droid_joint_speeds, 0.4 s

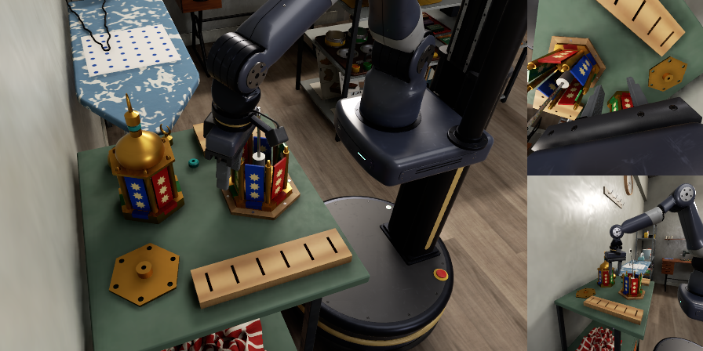R joints -25 37 74 -7 66 67, 530 193 151, 9 -8 -99, 63 77 -1, 44. Torso joints 480. Base. Camera 671 752 683, -25 -68 -68, -94 34 0

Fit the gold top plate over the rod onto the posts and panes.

[-0.07, 0.58, -0.67, -0.39, -0.06, 0.18, 0.60, 0.000, 0.000, 0.000, 0.000]
